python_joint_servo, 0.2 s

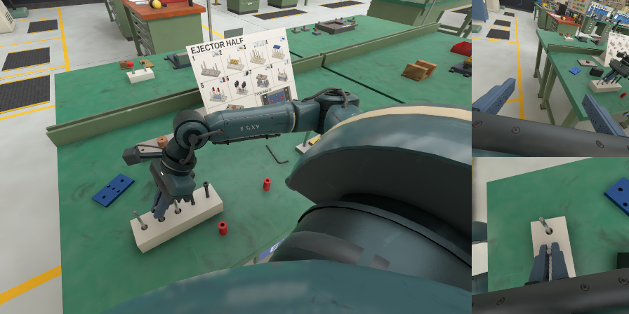R joints 55 57 -67 122 -99 63 -20, 387 -117 76, 9 52 -85, 98 -19 -1, 6. L joints -30 31 76 133 -66 83 -35, 278 390 265, 79 -53 -32, -56 -83 0, 110. Torso joints 388. Base. Head -46 45. Camera 86 -58 498, 49 -50 -71, -72 -70 0
right.servo_j([0.953, 0.991, -1.172, 2.133, -1.723, 1.106, -0.355])
right.gripper.move(0.006)
left.servo_j([-0.527, 0.533, 1.324, 2.323, -1.160, 1.446, -0.614])
left.gripper.move(0.110)
torso.move(0.388)
base.move(0.000, 0.000, 0.000)
head.move(-0.797, 0.787)

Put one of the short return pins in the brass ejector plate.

right.servo_j([0.962, 0.992, -1.164, 2.139, -1.714, 1.117, -0.349])
right.gripper.move(0.000)
